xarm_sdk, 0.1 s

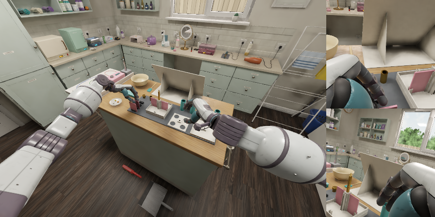R 570 -123 203, 43 37 -83, 90 -7 43, 50, tips 22 23 153, 30 93 155, 6 94 154. L 829 213 85, -27 -52 -81, -89 45 2, 11, tips 21 -43 153, 30 -74 155, 6 -74 154. Base. Head 0 43. Camera 133 1 648, 73 0 -68, 0 -100 0
right.set_servo_cartesian([570.2, -123.3, 202.7, 152.4, -21.1, 96.3])
right.set_gripper_position(358)
right.move_thumb(21.5, 23.0, 153.1)
right.move_index(29.8, 93.5, 154.7)
right.move_middle(5.8, 93.6, 154.3)
left.set_servo_cartesian([829.0, 213.3, 85.0, 178.9, -35.9, -115.9])
left.set_gripper_position(76)
left.move_thumb(21.5, -42.6, 152.9)
left.move_index(30.2, -73.8, 154.5)
left.move_middle(5.6, -73.5, 153.9)
base.move(0.0, 0.0, 0.0)
head.move(0.1, 43.0)

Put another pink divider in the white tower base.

right.set_servo_cartesian([570.2, -123.6, 202.4, 152.4, -21.1, 96.3])
right.set_gripper_position(363)
right.move_thumb(21.7, 22.3, 153.3)
right.move_index(29.7, 93.5, 154.3)
right.move_middle(5.9, 93.1, 154.4)
left.set_servo_cartesian([829.1, 212.9, 85.4, 178.9, -35.8, -115.9])
left.set_gripper_position(77)
left.move_thumb(21.6, -43.1, 152.9)
left.move_middle(5.6, -73.6, 153.9)
base.move(0.1, 0.0, 0.0)
